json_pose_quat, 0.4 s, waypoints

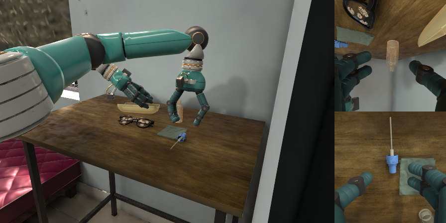R 547 -335 70, -15 1 -99, 0 100 1, 51, tips 0 -35 145, 12 33 147, -12 33 147. L 620 -155 84, 33 -74 -59, 91 41 -1, 54, tips 0 36 146, 12 -35 147, -12 -35 147. Camera -61 -568 323, 85 41 -34, 45 -89 3
{"right": {"position": [0.547, -0.335, 0.070], "rotation": [0.076, 0.001, -0.997, -0.004], "gripper": 0.051, "thumb": [0.000, -0.035, 0.145], "index": [0.012, 0.033, 0.147], "middle": [-0.012, 0.033, 0.147]}, "left": {"position": [0.620, -0.155, 0.084], "rotation": [0.380, 0.482, 0.749, -0.249], "gripper": 0.054, "thumb": [0.000, 0.036, 0.146], "index": [0.012, -0.035, 0.147], "middle": [-0.012, -0.035, 0.147]}}

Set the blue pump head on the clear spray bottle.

{"right": {"position": [0.546, -0.334, 0.065], "gripper": 0.050, "thumb": [0.000, -0.032, 0.145], "index": [0.012, 0.031, 0.147], "middle": [-0.012, 0.031, 0.147]}, "left": {"rotation": [0.380, 0.482, 0.749, -0.248], "gripper": 0.060, "thumb": [0.000, 0.039, 0.146], "index": [0.012, -0.038, 0.147], "middle": [-0.012, -0.038, 0.147]}}
